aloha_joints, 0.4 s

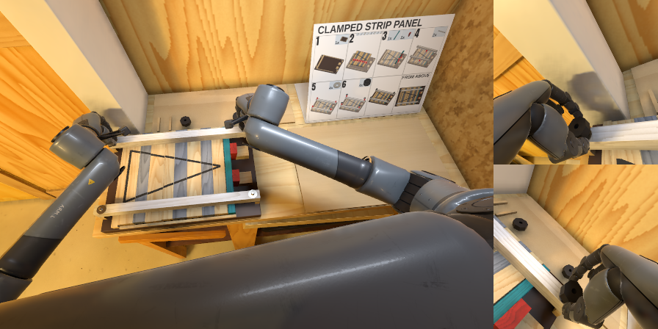R joints 18 36 -47 112 8 -71 55, 535 -100 100, 0 2 -100, 100 8 1, 16, tips 16 23 123, 26 69 125, 6 44 69, -13 40 61. L joints 4 46 -31 107 -5 -60 73, 573 303 100, 22 3 -98, -90 -37 -21, 16, tips 17 -24 123, 25 -69 125, 6 -44 69, -13 -40 61. Torso joints 834. Base. Head -12 63. Camera 111 -13 678, 44 -9 -89, -21 -98 0
[0.071, 0.805, -0.544, 1.871, -0.080, -1.039, 1.282, 0.17, 0.017, -0.024, 0.123, 0.025, -0.069, 0.125, 0.006, -0.044, 0.069, -0.013, -0.040, 0.061, 0.308, 0.622, -0.821, 1.951, 0.135, -1.240, 0.965, 0.17, 0.016, 0.023, 0.123, 0.026, 0.069, 0.125, 0.006, 0.044, 0.069, -0.013, 0.040, 0.061, 0.834, 0.000, 0.000, 0.000, -0.209, 1.102]

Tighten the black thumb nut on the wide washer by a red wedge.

[0.139, 1.154, -0.663, 1.854, 0.408, -0.478, 0.848, 0.01, 0.018, -0.033, 0.121, 0.024, -0.059, 0.122, 0.006, -0.044, 0.065, -0.013, -0.041, 0.057, 0.345, 0.273, -0.813, 1.719, -0.230, -1.758, 1.559, 0.01, 0.017, 0.030, 0.122, 0.025, 0.060, 0.123, 0.006, 0.044, 0.065, -0.013, 0.041, 0.058, 0.834, 0.000, 0.000, 0.000, -0.211, 1.099]
